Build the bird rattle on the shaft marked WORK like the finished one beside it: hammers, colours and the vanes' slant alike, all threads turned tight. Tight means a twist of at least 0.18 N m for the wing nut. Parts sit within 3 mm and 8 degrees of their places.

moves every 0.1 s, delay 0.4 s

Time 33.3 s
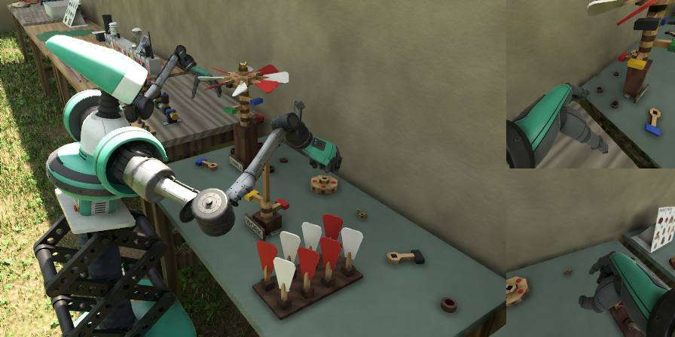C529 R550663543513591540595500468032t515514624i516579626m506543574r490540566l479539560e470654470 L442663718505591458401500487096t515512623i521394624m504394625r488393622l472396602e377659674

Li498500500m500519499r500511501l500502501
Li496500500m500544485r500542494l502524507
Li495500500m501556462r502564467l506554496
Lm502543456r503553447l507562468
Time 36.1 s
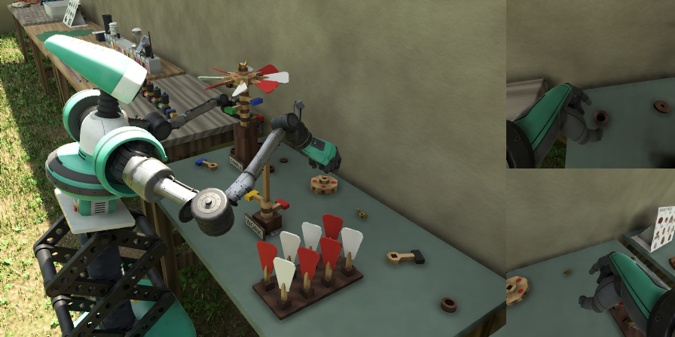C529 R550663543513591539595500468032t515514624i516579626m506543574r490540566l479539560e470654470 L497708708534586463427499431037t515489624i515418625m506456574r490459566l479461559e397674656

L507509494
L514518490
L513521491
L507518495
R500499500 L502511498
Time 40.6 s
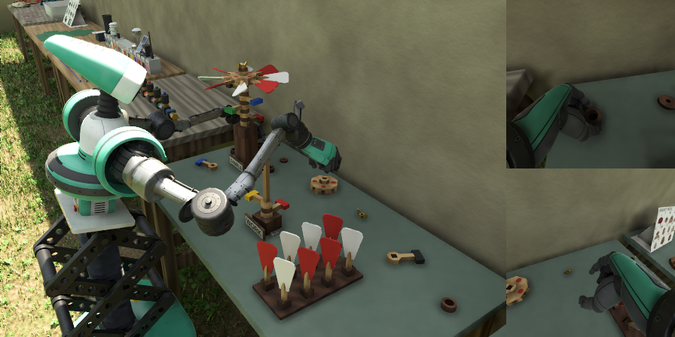C529 R550663543513591540595500468032t515514624i516579626m506543574r490540566l479539560e470654470 L501720705534587464428500431019t515478624i515431625m506456571r490459563l479461557e401673653

L499497501
L496487502499500498500m500500497r500499497l500499498
L492474504498501497500
L484462509497501494500
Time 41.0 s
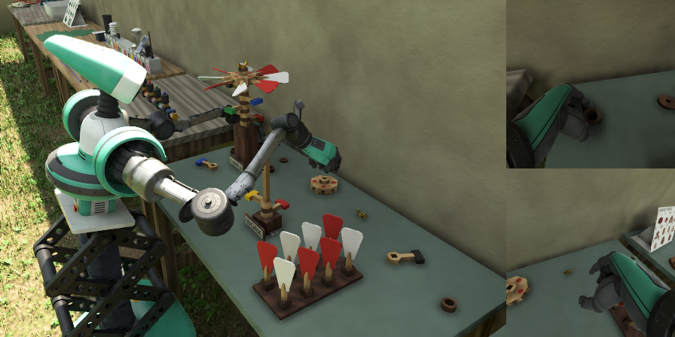C529 R550663543513591540595500468032t515514624i516579626m506543574r490540566l479539560e470654470 L501720705534587464428500431019t515478624i515431625m506456567r490460560l479460554e401672653

L477452512495501491500m500499498r499499499l500499499
L472449514494502489500
L471448513494502488500
L470448512494502488500r500499499
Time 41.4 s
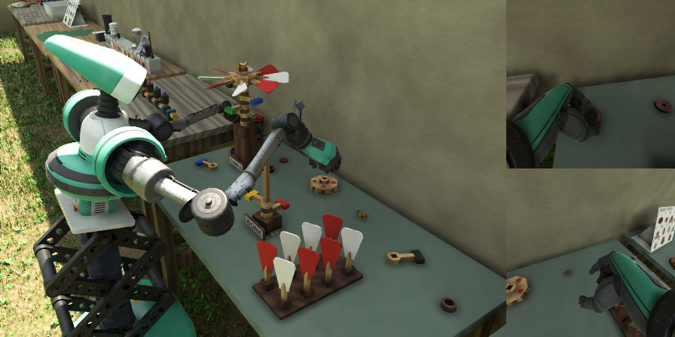C529 R550663543513591540595500469032t515514624i516579626m506543574r490540566l479539560e470654470 L498710707538584461427502432019t515478624i515431625m506456564r490459557l479459552e397676655

L470447510494502488500
L469446508494503488500
L469448507494503489500
L469448506495503490500
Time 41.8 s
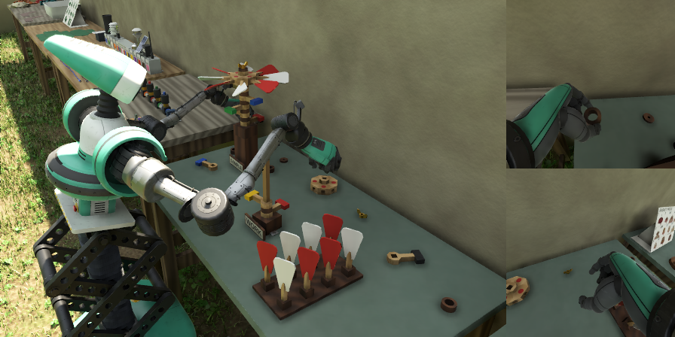C529 R550663543513591540595500469032t515514624i516579626m506543574r490540566l479539560e470654470 L488690712549575455427507433020t515478624i515431625m506455563r490458556l478459551e391678659

L469447504495502490500
L468447503496502490500
L468447501497503491500
L469447500498503492500
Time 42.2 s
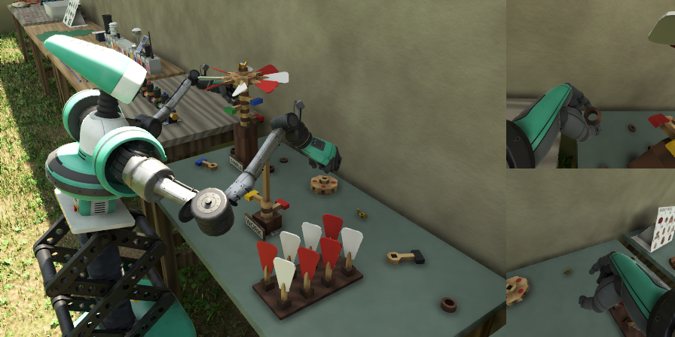C529 R550663543513591540595500469032t515514624i516579626m506543574r490540566l479539560e470654470 L475667715559561447426514434020t515478624i515431625m506455563r490457556l478459551e385678663

L469448499498503493500
L469447498499503494500
L469447497500503496500
L469447496500504497500
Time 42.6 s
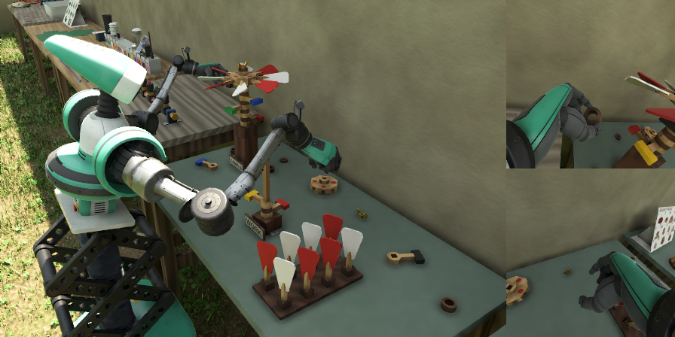C529 R550663543513591540595500469032t515514624i516579626m506543574r490540566l479539560e470654470 L462644717564550442426521436020t515478624i515431625m506455563r490457556l478459551e381674667

L469447494501504498500
L469447492503504500500t499488497i502512497
L470446491503504501500
L470445490504504503500
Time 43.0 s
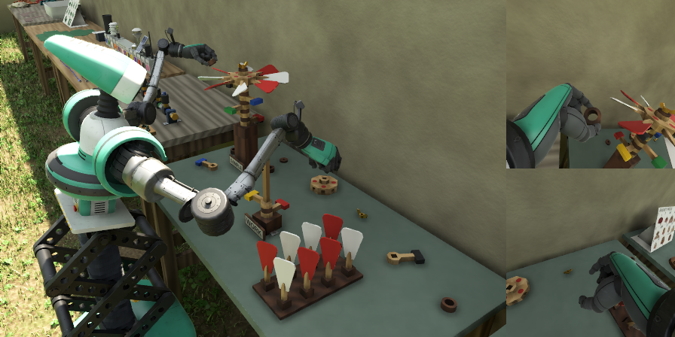C529 R550663543513591540595500468032t515514624i516579626m506543574r490540566l479539560e470654470 L448621716565545439425526439020t515478624i515431625m506455563r490457556l478459551e379665671

L472445487506504505500
L476447483508505509500t502488498
L481450480510506512500
L494463477512507516500e492432482
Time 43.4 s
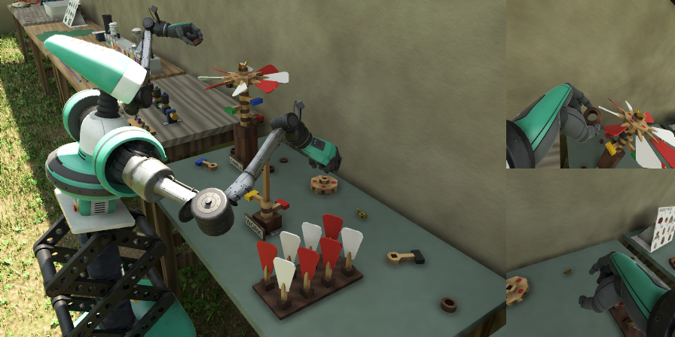C529 R550663543513591540595500468032t515514624i516579626m506543574r490540566l479539560e470654470 L435599713562547437422528445020t514478624i515431625m506455563r490457556l478459551e377650676

L511480473513507519500e500442478
L526502476512506519500e509469482
L539523481510505515500
L545536488507504511500
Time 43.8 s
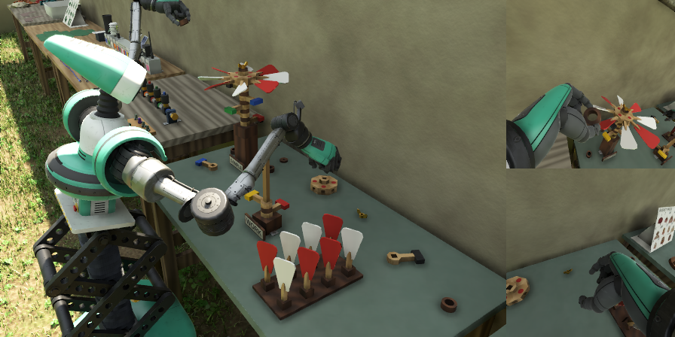C529 R550663543513591539595500468032t515514624i516579626m506543574r490540566l479539560e470654470 L425578706548563439414523455020t514478624i515431625m506455563r490457556l478459551e373623675

L546541492505503509500
L538535494504502506500
L528526494503501504500
L516515496
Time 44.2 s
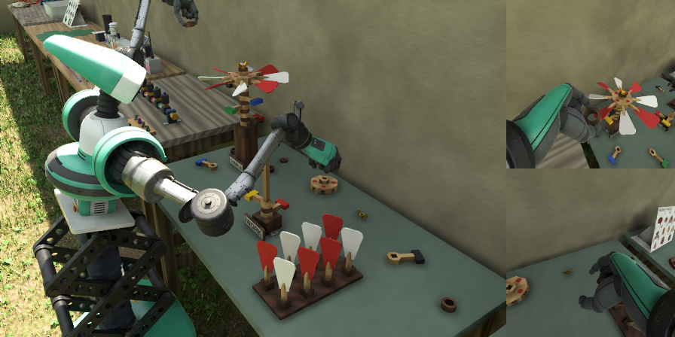C529 R550663543513591540595500468032t515514624i516579626m506543574r490540566l479539560e470654470 L437583696525582448406507466020t514478624i515431625m506455563r490457556l478459551e376609668

L506506499500500501500
hold
hold
hold
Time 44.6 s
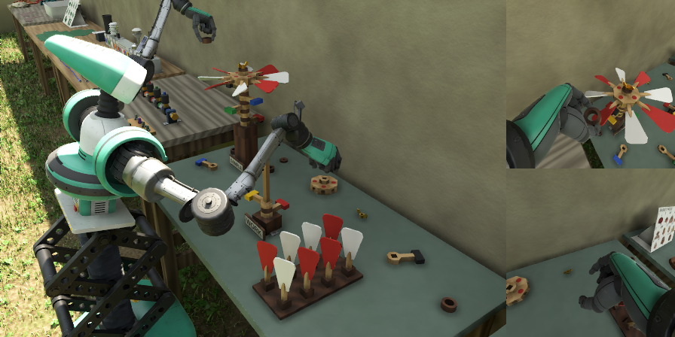C529 R550663543513591539595500468032t515514624i516579626m506543574r490540566l479539560e470654470 L451596693516587453405500468020t514478624i515431625m506455563r490457556l478459551e384618669

hold
R500498500 L500498500
R499491499e499492499 L498491499500500499500e501493497
R498481499501500499500e497482499 L497481498501500499500e501482493
R498473498e496475499 L496473497e501471489
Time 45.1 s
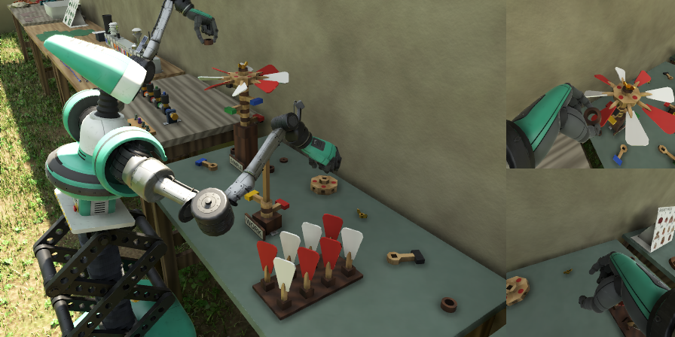C529 R550663543513591540595500468032t515514624i516579626m506543574r490540566l479539560e470654470 L452597693516586452405500468020t514478624i515431625m506455563r490457556l478459551e385619669

R498473499e497474502 L497472498e500465487
R500477500e498475503 L500477500e499465487
R502482501e498477502 L503481502e499469489
R501490501499500501500e496479501 L504490503e500480493
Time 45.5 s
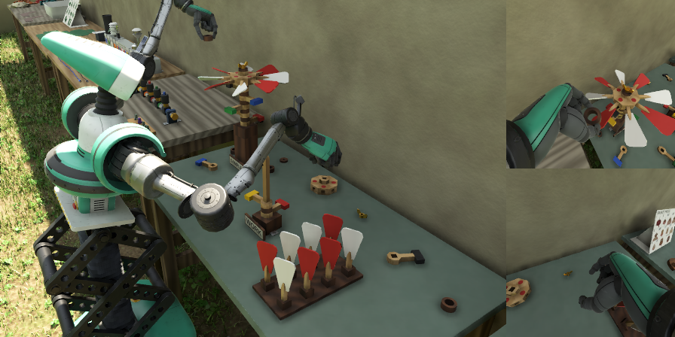C529 R550657543514591540595500468032t515514624i516579626m506543574r490540566l479539560e469651470 L452592693517587453405501468020t514478624i515431625m506455563r490457556l478459551e386615667

R501498501e497486500 L503498502500500501500e502492497
hold
R500503500
hold
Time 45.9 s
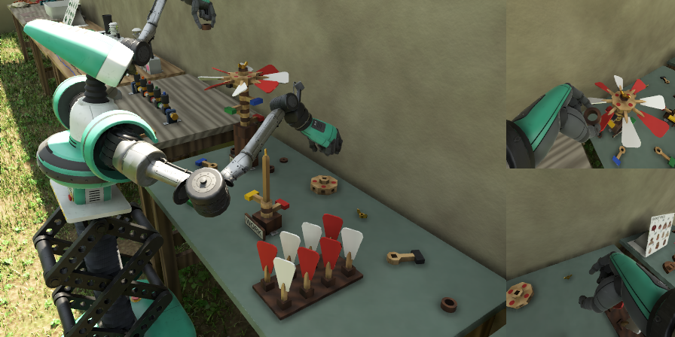C529 R550648543514591540595500469032t515514624i516579626m506543574r490540566l479539560e468640471 L451582693517587453405501468020t514478624i515431625m506455563r490457556l478459551e385600662

hold
B500499499
B500495492
B500488480
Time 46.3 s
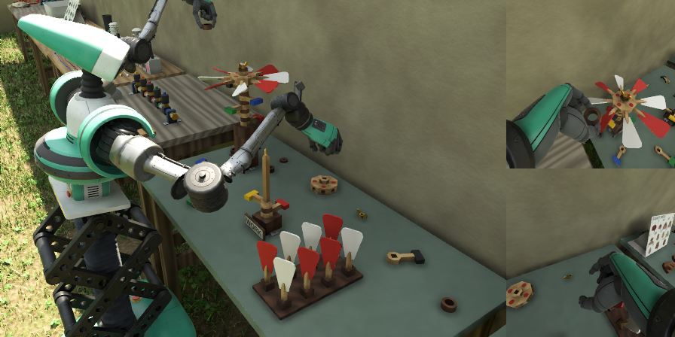C529 R550649543513591539595500469032t515514624i516579626m506543574r490540566l479539560e467636471 L452583693516587453405500468020t514478624i515431625m506455563r490457556l478459551e386598661

L502499498500500500500 B500479466
B499471453
B498465442
B498460434
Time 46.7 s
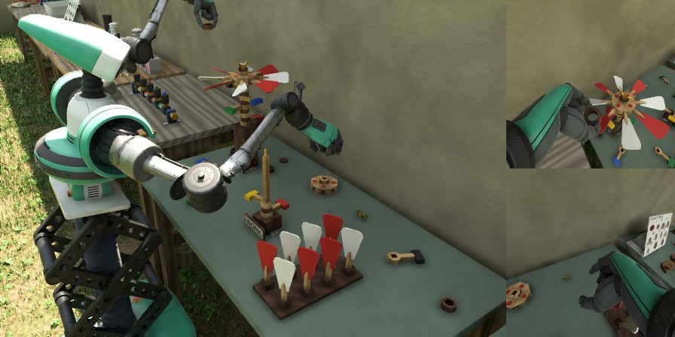C529 R550648539514591539594500467032t515514624i516579626m506543574r490540566l479539560e467636469 L454582692515586452405500470020t514478624i515431625m506455563r490457556l478459551e387598660

B498457429
B497455425
L499499499t503487498 B497454424
B497455426
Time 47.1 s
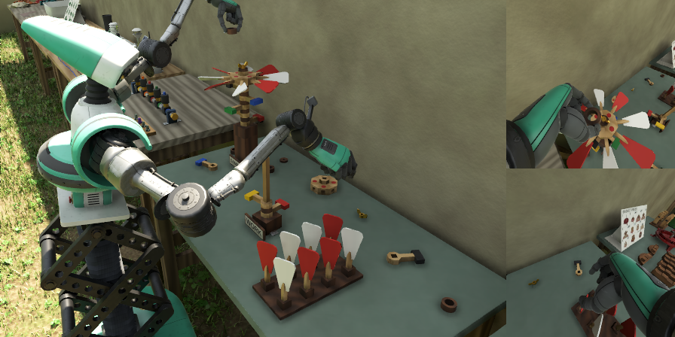C529 R553648500519591537588500453032t515514624i516579626m506543574r490540566l479539560e461636447 L482583665508586450401500484020t514478624i515431625m506455563r490457556l478459551e407598646

B498458430
Lt500488497 B498463437
B499468447
B499475459
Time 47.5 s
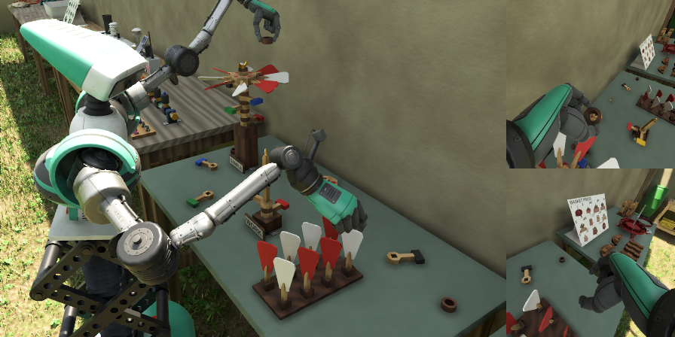C529 R546648442527591532576500435032t515514624i516579626m506543574r490540566l479539560e445636411 L513582619497587450400500507020t515478624i515431625m506455563r490457556l478459551e435598618

B500483471
B500492485
hold
hold
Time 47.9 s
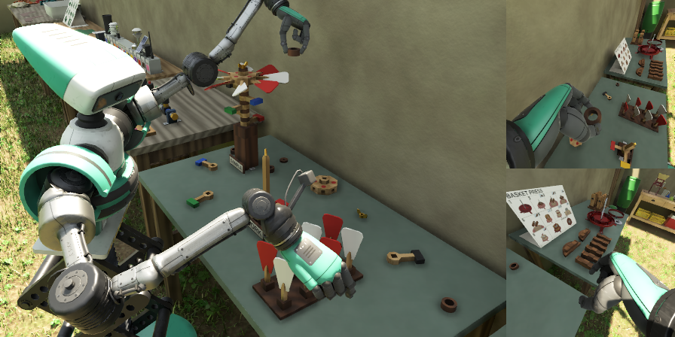C529 R531648398532591527563500423032t515514624i516579626m506543574r490540566l479539560e424636384 L529582578488587452403500524020t515478624i515431625m506455563r490457556l478459551e454598589

hold
hold
hold
hold
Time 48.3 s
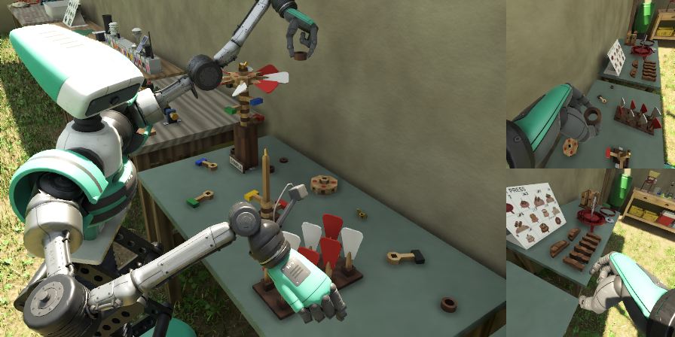C529 R527648390533591525560500420032t515514624i516579626m506543574r490540566l479539560e418636377 L532582569486587452404500528020t515478624i515431625m506455563r490457556l478459551e459598580

hold
hold
L496511494499499500500
L491522488498498500500
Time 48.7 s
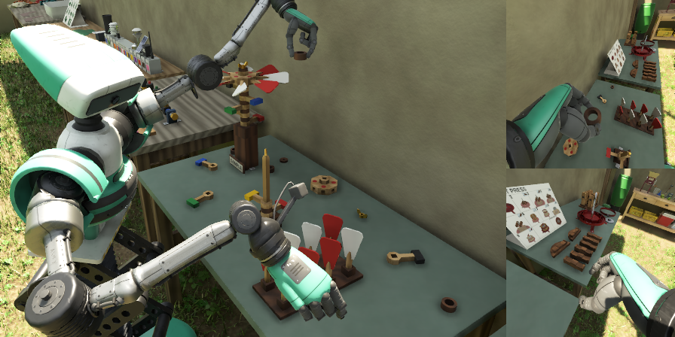C529 R527648390533591525560500420032t515514624i516579626m506543574r490540566l479539560e418636377 L532582569486587452404500528020t515478624i515431625m506455563r490457556l478459551e459598581

L487534485497497500500e508565515
L482539483496496500500e496567523
L476545482495495500500e483567532
L470548484494493500500e467563541
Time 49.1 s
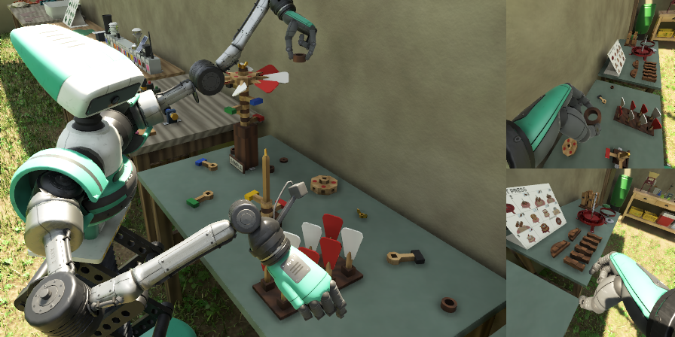C529 R527648390533591525560500420032t515514624i516579626m506543574r490540566l479539560e418636377 L531585568487586451404500527020t515478624i515431625m506455563r490457556l478459551e460602581

L464552487493492500500e452556547
L460551492492492500500e445552540
L457549498492493501500e445550527
L457547505494495501500e446548515
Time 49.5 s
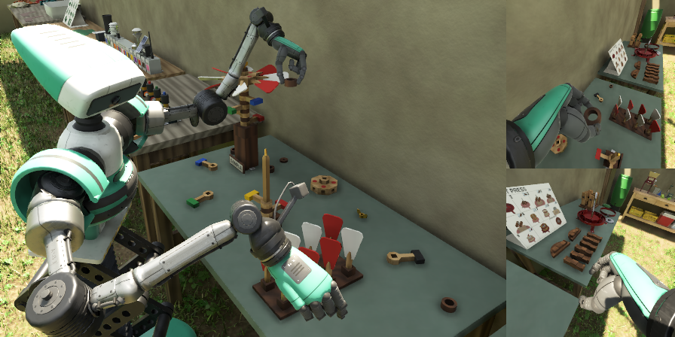C529 R527648390533591525560500420032t515514624i516579626m506543574r490540566l479539560e418636377 L521605560493583445401503517020t515478624i515431625m506455563r490457556l478459551e456637595

L466545508499501501500
L488539504508512501500
L509532497513518502500
L522521492512516502500
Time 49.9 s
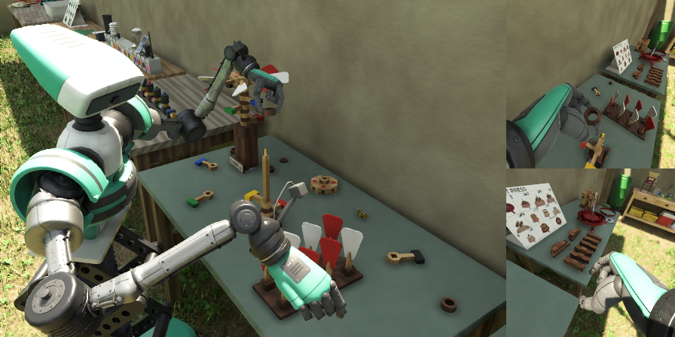C529 R527648390533591525560500420032t515514624i516579626m506543574r490540566l479539560e418636377 L504626559500577436400504506020t515478624i515431625m506455563r490457556l478459551e433659608

L522511491508510501500
L512504494504505500500t500488498
L503500498
hold
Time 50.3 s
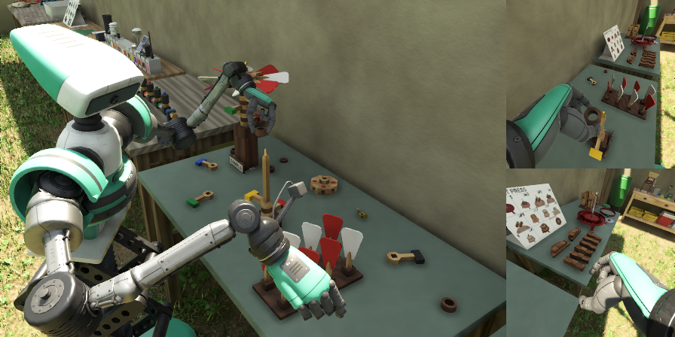C529 R527648390533591525560500420032t515514624i516579626m506543574r490540566l479539560e418636377 L503639560489584447403501523020t515478624i515431625m506455563r490457556l478459551e429662608

hold
L497502490
L495505481
L494510479
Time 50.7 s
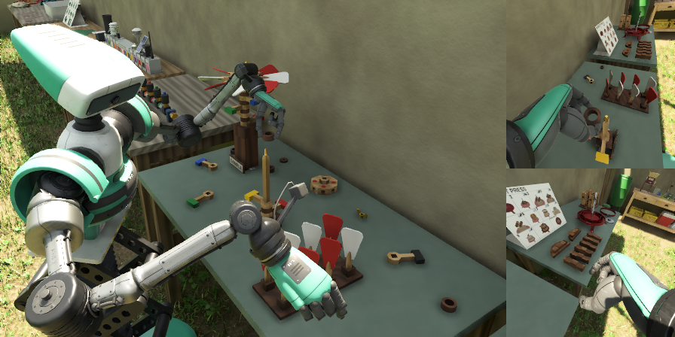C529 R527648390533591525560500420032t515514624i516579626m506543574r490540566l479539560e418636377 L507641558485587453404500530020t515478624i515431625m506455563r490457556l478459551e435659607

L495514483
L497519490
L499523497
L499525500
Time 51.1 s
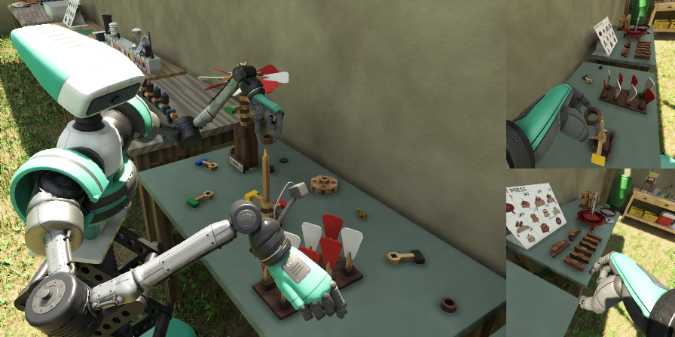C529 R527648390533591525560500420032t515514624i516579626m506543574r490540566l479539560e418636377 L506642553485587453404500529020t514478624i515431625m506455563r490457556l478459551e435660606

L499526500
L500531500
L500537500
L499544500
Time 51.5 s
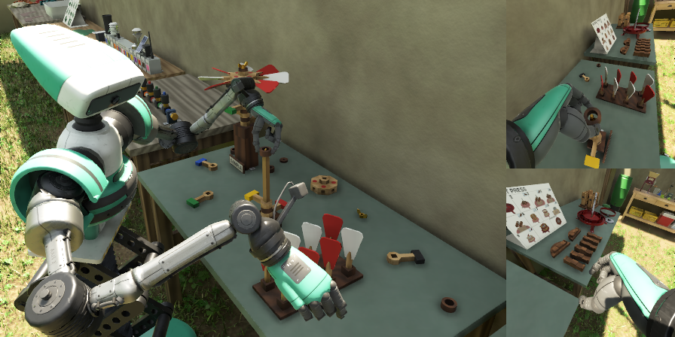C529 R527648390533591525560500420032t515514624i516579626m506543574r490540566l479539560e418636377 L505653549485587452404500529020t514478624i515431625m506455563r490457556l478459551e430666605

L499548500
L500549500
L500545500e482516491
L499536500
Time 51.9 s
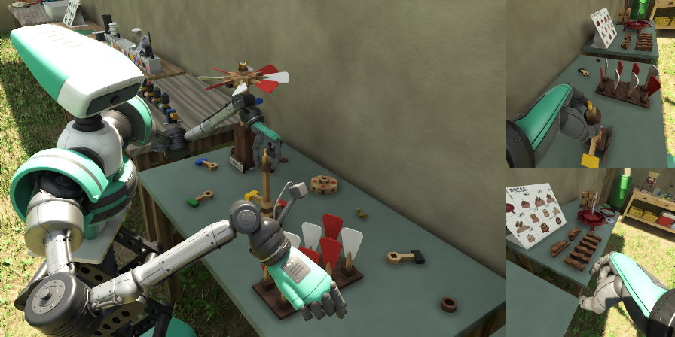C529 R527648390533591525560500420032t515514624i516579626m506543574r490540566l479539560e418636377 L505668549485587452404500529020t514478624i515431625m506455563r490457556l478459551e422672605

L499527500
L500520499
L500516499
L500509500
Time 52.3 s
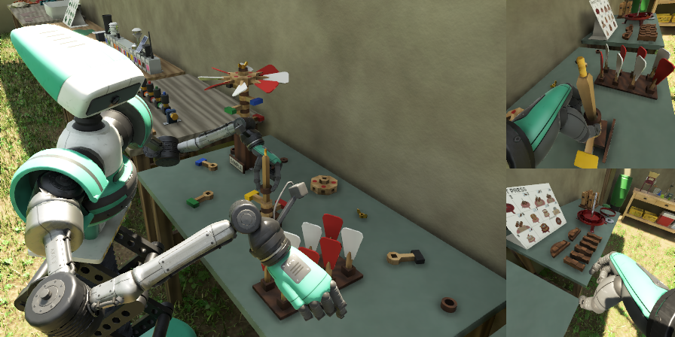C529 R527648390533591525560500420032t515514624i516579626m506543574r490540566l479539560e418636377 L505687549485587452404500529020t514478624i515431625m506455563r490457556l478459551e414678602

L499503500
L499502500500500500500
hold
Lt500491498i501509498
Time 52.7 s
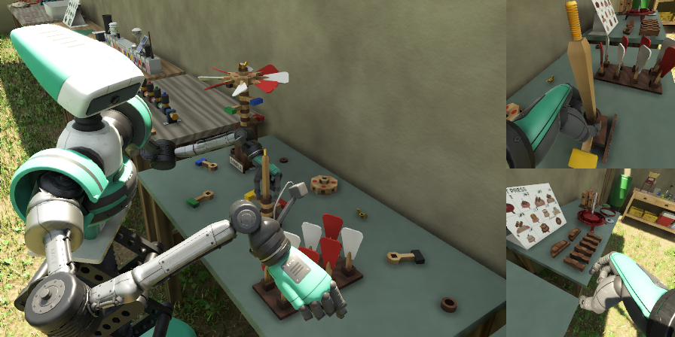C529 R527648390533591525560500420032t515514624i516579626m506543574r490540566l479539560e418636377 L505694549486587452404500529020t514478624i515432625m506455563r490457556l478459551e412679601

L499501500t500497500i500503500
Lt500501500i500499500
L500500501t500502500i500499500
L501498504t500502500i500499500
L504492513t500502500i500498500
L505486522t500505500i500493500m500501502r500501501l500501501
